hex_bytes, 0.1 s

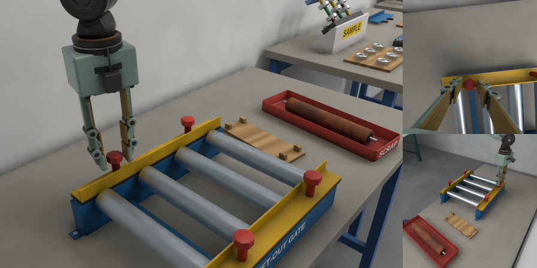R -193 463 700, 0 100 0, 84 0 54, 47. Base. Camera 611, 0 51 86, 100 1 0

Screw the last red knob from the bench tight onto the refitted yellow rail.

80080080080080060CBA1800800800
